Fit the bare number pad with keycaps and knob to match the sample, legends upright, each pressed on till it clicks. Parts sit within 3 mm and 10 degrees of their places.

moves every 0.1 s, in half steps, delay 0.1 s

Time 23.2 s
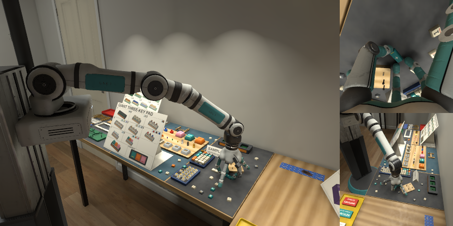C520 R568655460499600500438500579031t500477647i613464629m514520647r486519647l391465633e483539442

Rm499499499r502498499l496498496
Ri499500502m499499499l497498497
Ri498500502l497499497
Rl498499498
Ri498501502
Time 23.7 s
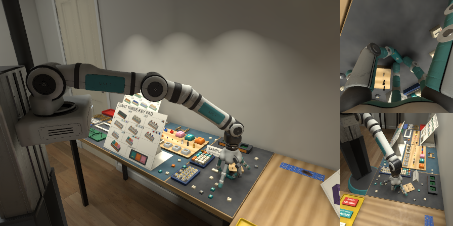C520 R568655460500600500438500579029t500479647i610464631m514519646r487518647l391464633e483540442

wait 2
R497496499
R497494499
R497492499i499500501
R496484497
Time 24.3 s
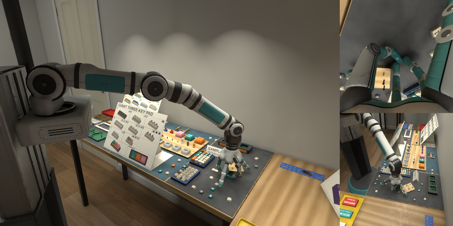C520 R568654460499600500438500579029t500479647i610465632m514519646r487518647l391464633e483539442

R496476497
R499464498
R499458498
R497472499
